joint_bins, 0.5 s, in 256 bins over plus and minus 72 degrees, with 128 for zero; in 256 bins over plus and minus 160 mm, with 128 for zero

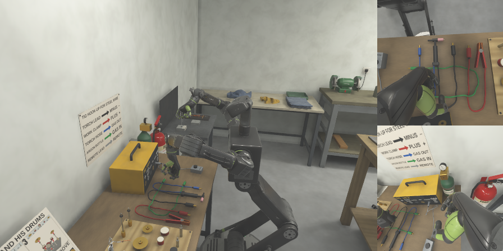R joints 131 76 -94 111 -64 74 -108, 410 -235 322, -7 73 -67, 95 -16 -27, 15, tips 17 26 107, 17 69 107, 7 44 74, -10 40 66, -21 39 59. L joints 124 26 -121 103 -67 85 92, 445 179 123, 50 47 -72, 73 21 65, 15, tips 17 -26 106, 17 -68 108, 6 -43 74, -10 -40 66, -21 -39 60. Torso joints 362. Base. Camera 171 1381 947, 12 -92 -38, -99 -13 1

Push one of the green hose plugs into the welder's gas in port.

128 128 128 128 128 128 128 41 128 128 128 128 128 128 128 128 128 128 128 128 128 128 128 131 141 131 154 105 116 84 40 128 128 128 128 128 128 128 128 128 128 128 128 128 128 128 128 128 128 128
